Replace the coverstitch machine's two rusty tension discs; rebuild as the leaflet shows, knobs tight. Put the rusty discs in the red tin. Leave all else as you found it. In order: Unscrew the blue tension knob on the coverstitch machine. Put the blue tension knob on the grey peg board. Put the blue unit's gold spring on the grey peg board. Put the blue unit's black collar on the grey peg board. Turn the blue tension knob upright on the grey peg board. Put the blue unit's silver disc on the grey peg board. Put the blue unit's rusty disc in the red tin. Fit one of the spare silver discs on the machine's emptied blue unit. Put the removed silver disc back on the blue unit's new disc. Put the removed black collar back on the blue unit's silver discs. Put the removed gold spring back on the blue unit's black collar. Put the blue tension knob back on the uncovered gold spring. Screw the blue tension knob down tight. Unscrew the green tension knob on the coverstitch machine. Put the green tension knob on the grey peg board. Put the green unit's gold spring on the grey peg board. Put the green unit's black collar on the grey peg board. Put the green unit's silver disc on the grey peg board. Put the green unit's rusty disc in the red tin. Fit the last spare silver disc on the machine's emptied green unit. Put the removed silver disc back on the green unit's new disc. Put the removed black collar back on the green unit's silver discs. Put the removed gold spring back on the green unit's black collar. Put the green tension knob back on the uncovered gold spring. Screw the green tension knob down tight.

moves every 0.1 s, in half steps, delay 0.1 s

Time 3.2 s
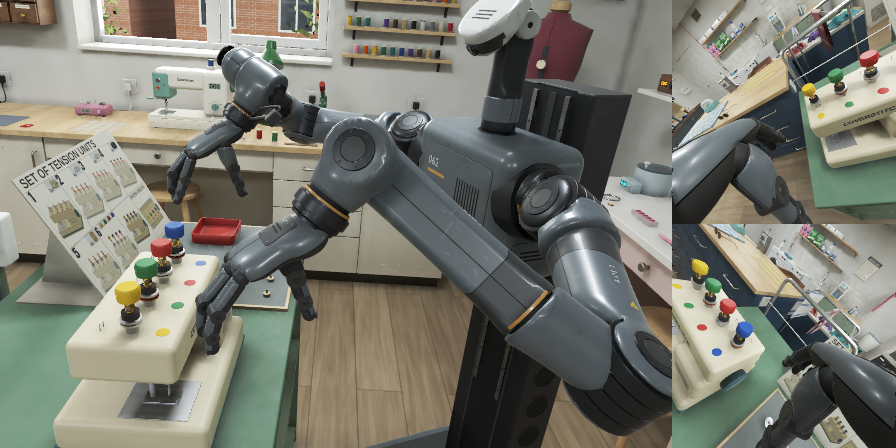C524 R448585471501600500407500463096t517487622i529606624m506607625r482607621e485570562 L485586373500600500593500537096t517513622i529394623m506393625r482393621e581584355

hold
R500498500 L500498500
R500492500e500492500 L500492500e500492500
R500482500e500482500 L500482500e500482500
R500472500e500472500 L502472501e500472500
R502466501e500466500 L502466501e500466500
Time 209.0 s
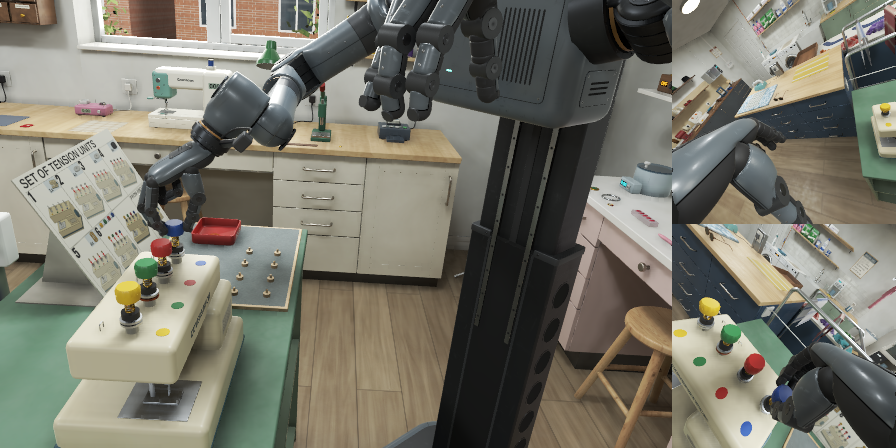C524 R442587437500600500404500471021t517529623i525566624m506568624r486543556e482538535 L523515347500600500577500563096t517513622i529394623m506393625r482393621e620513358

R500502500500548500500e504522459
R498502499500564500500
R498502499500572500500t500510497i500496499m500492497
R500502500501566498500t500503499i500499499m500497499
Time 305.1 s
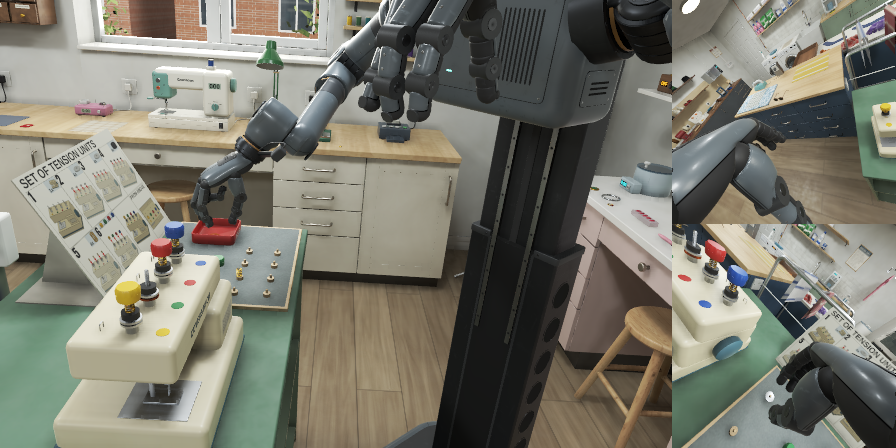C524 R449599481500600500404500471029t517524623i526570625m506570625r487540567e507536569 L523515347500600500577500563096t517513622i529394623m506393625r482393621e620513358

R477424418
R479432412
R481444404
R484454396
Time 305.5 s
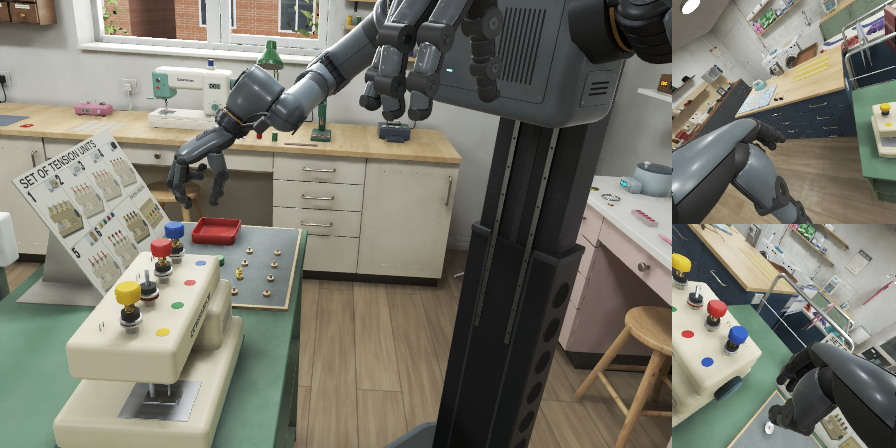C524 R444584463500600500404500471029t517524623i526570625m506570625r487540567e495540554 L523515347500600500577500563096t517513622i529394623m506393625r482393621e620513358

R489468393e451518400
R495478389498500499500e458514395
R498488387e468512392
R501496386 L502500501
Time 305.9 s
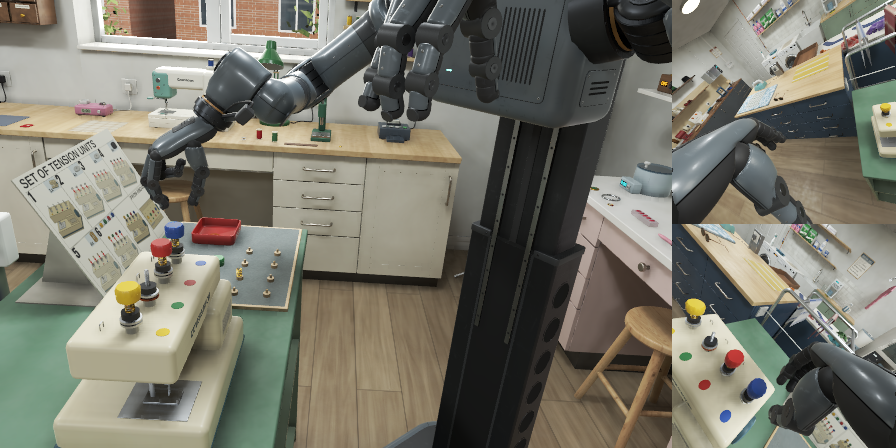C524 R442578439501600500404501471029t517524623i526570625m506570625r487540567e485544531 L523515347500600500577500563096t517513622i529394623m506393625r482393621e620513358

R501498386
R502500389
R502508396
R502518413
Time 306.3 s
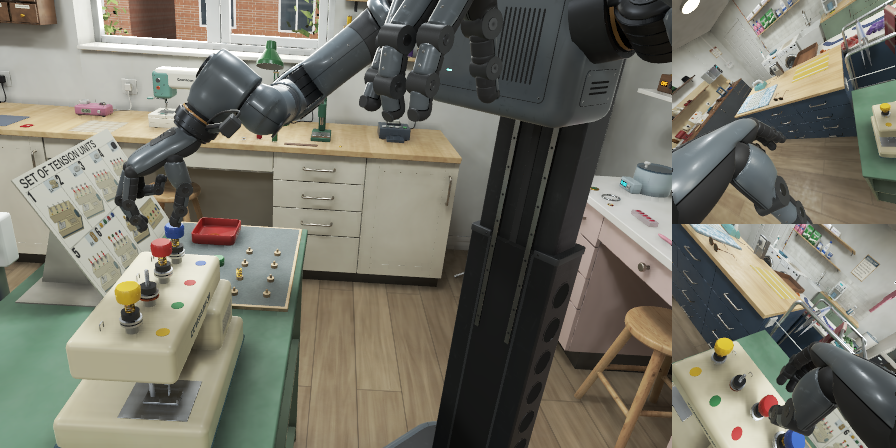C524 R442578415501600500404501471029t517524623i526570625m506570625r487540567e483544508 L523515347500600500577500563096t517513622i529394623m506393625r482393621e620513358

R501528447
R500534478
R498524499 L499498504
R499510504
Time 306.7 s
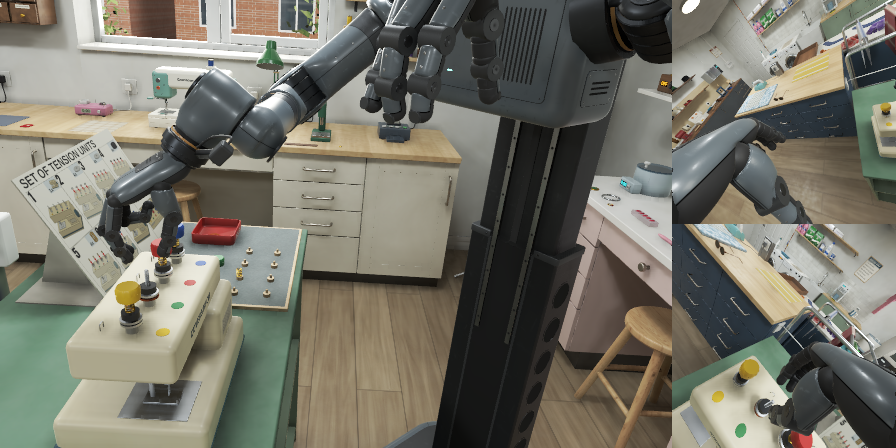C524 R442583405500600500404500471029t517524623i526570625m506570625r487540567e485544501 L523515347500600500577500563096t517513622i529394623m506393625r482393621e620513358

hold
hold
R501500498
L501500498
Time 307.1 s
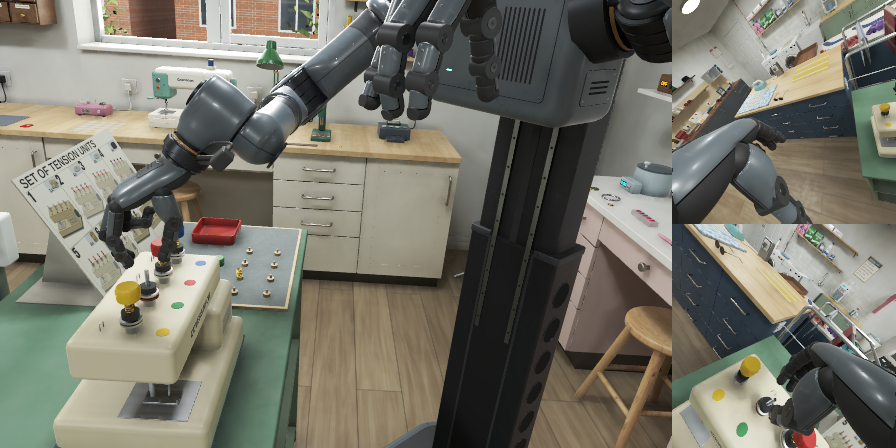C524 R442584405500600500404500471029t517524623i526570625m506570625r487540567e485544501 L523515348500600500577500563096t517513622i529394623m506393625r482393621e620513358

hold
hold
R499512502
R499526502
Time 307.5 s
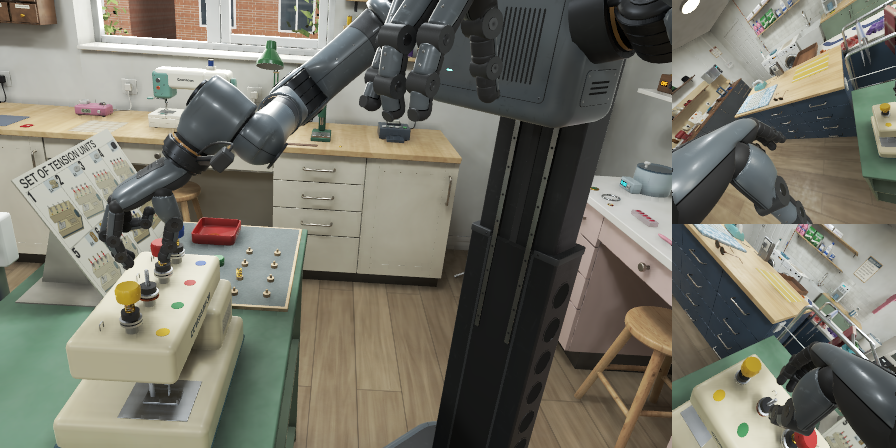C524 R442584405500600499404500471029t517524623i526570625m506570625r487540567e485545501 L523515347500600500578500563096t517513622i529394623m506393625r482393621e620513358

R499540502e502504504
R499544502t500503500i500497500m500497500
R499538502t500504499m500498499 L500500500
R500528500t500503500m500498500
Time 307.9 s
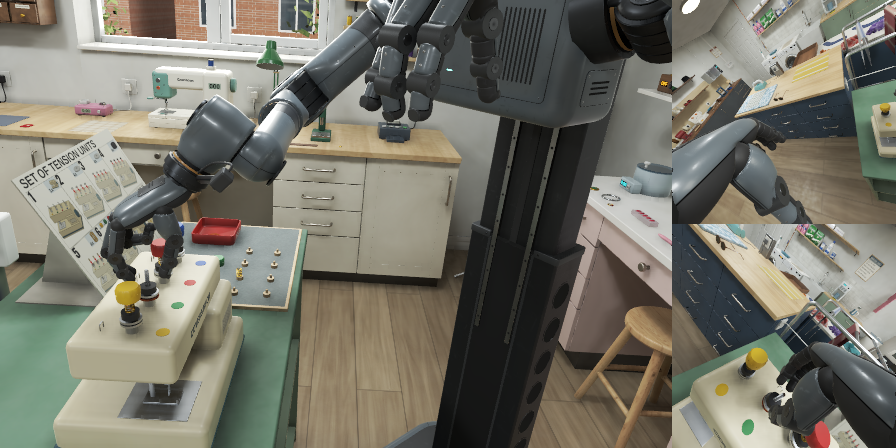C524 R442593405500600500404500471025t517526623i525568625m506568625r487540567e486546502 L523515347500600500577500563096t517513622i529394623m506393625r482393621e620513358

Rt500503500m500499500
Rt500506499i500497499m500497499r500500498
Rt500499500i500499500m500499500r500501500
R500502500t500503499i500496499m500498499r500500499
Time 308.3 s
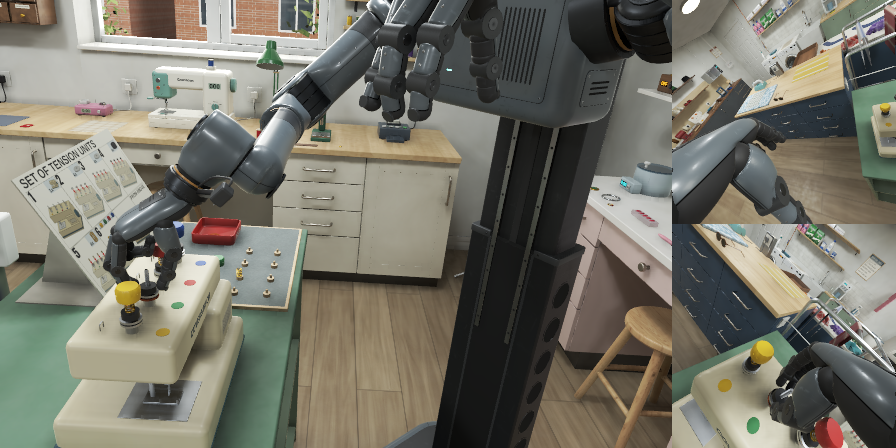C524 R442595405500600500404500471019t517530623i525565624m506566624r487540566e486546502 L523515347500600500577500563096t517513622i529394623m506393625r482393621e620513358

Rt500506499i500495499m500497499r500500497
Rt501508498m500496499r500500497
Rt501505499r500500497
Rt501505499r500500497
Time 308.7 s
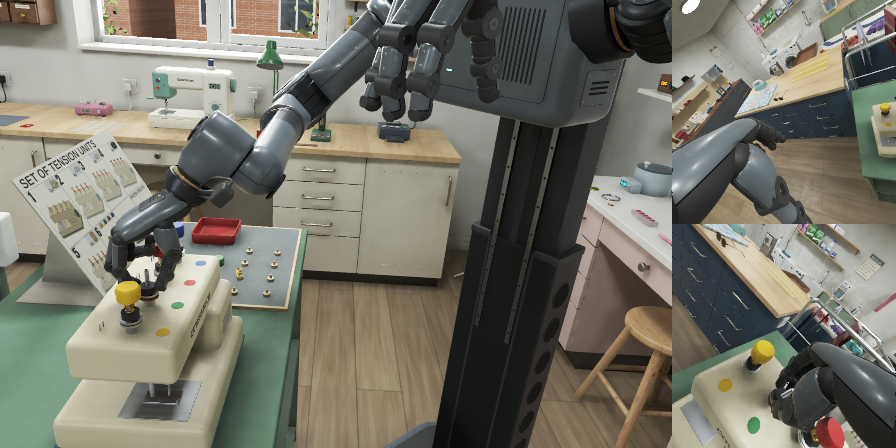C524 R442595405500600500404500471015t517531623i525563624m506564623r487540563e487546502 L523515347500600500577500563096t517513622i529394623m506393625r482393621e620513358

Ri500497500
Rt500504499r500500497
Rr500500497
Rt500505499m500498500
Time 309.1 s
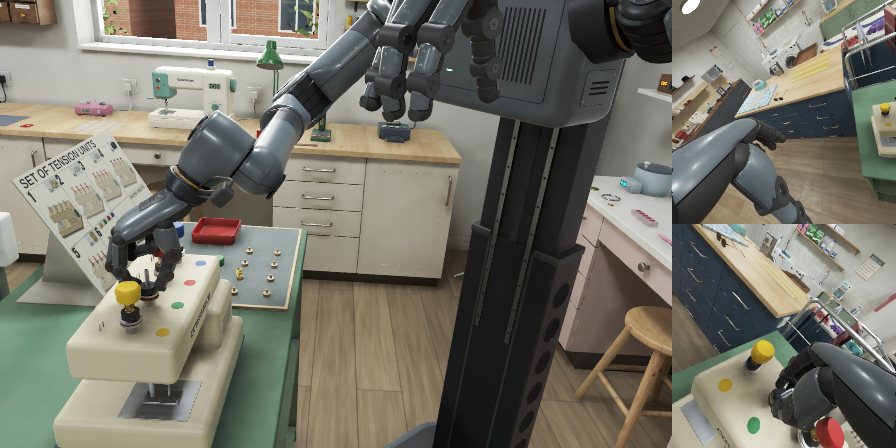C524 R442595405500600500404500471015t517531623i525563625m506564624r487540560e487546502 L523515347500600500577500563096t517513622i529394623m506393625r482393621e620513358

R500492500i500497499r500501498
R500478500
R500462500
R502450501i500497499m500497499r500501499
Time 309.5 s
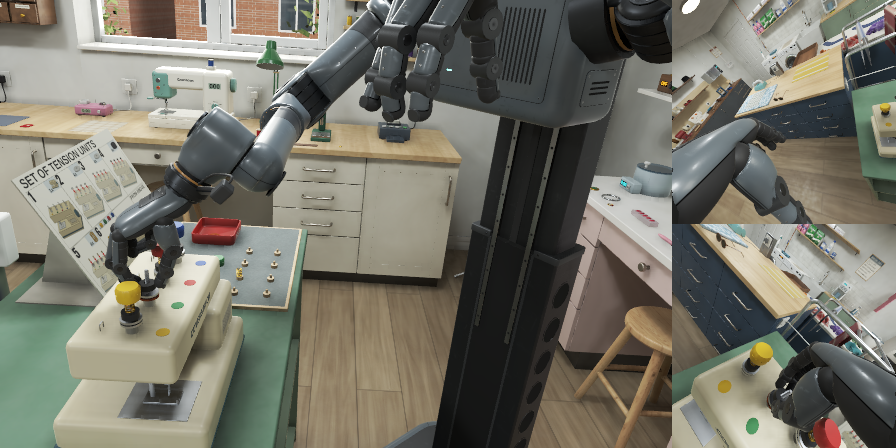C524 R442592405500600500404500471015t517531623i525562624m506563624r487541558e486546502 L523515347500600500577500563096t517513622i529394623m506393625r482393621e620513358

R500440503
R500436507
R498448530
R499472568e489500565
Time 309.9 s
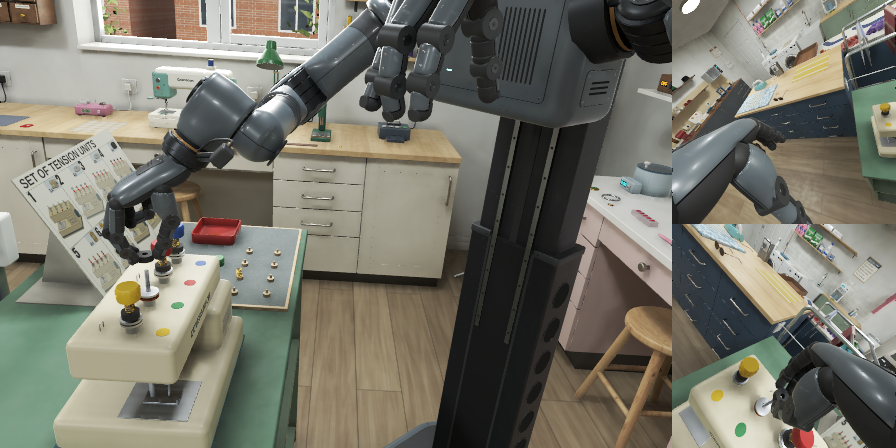C524 R442578408500600499404500471015t517531623i525562624m506563624r487542557e484544504 L523515347500600500577500563096t517513622i529394623m506393625r482393621e620513358

R497492598e495504594
R497498613t501507498i500496499m500497499r500501500e506504604 L498498506
R497500613t501508498i500495499m500496499e513500604
R499502609t501509498e517494602
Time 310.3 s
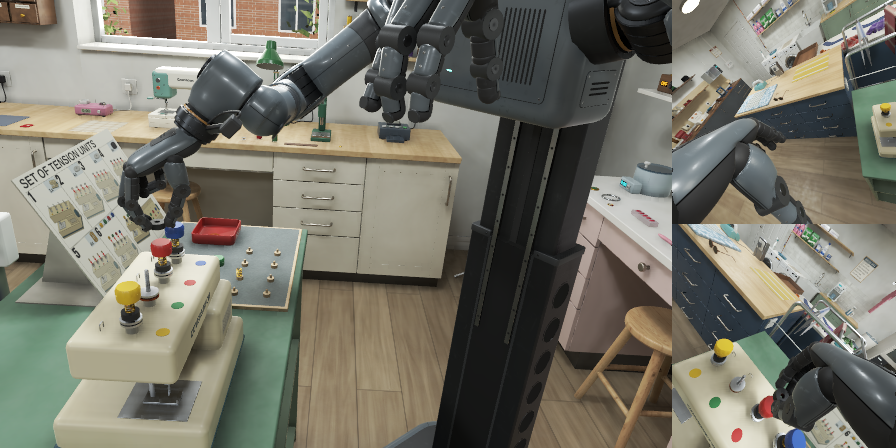C524 R441577427500600499404500471015t517531623i525562624m506563624r486543557e484544526 L523515348500600500578500563096t517513622i529394623m506393625r482393621e620513358

R504506603e522490601 L502500497
R508514601m500496498e529486598
R515526601e537484597
R525538598e545482592
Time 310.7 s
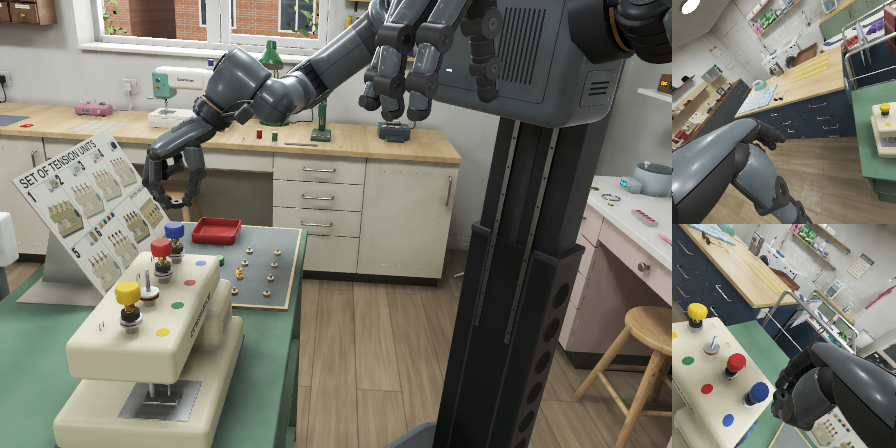C524 R442579449500600499404500471014t517532623i525562625m506563624r486543557e491542547 L523515347500600500578500563096t517513622i529394623m506393625r482393621e620514358

R534550587
R542562573t501505499i500496499m500498499
R548572558502500501500
R552578548
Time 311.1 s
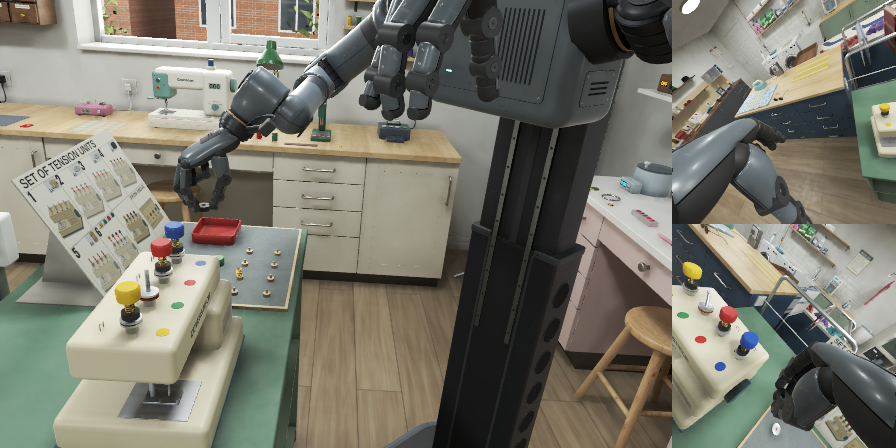C524 R450591467500600499404500471015t517531623i525562625m506563624r486543557e502540563 L523515348500600500578500563096t517513622i529394623m506393625r482393621e620514358

R555580543i500497499e551502535
R555580543e550502530
R556582546e551504525
R557582544e550506523
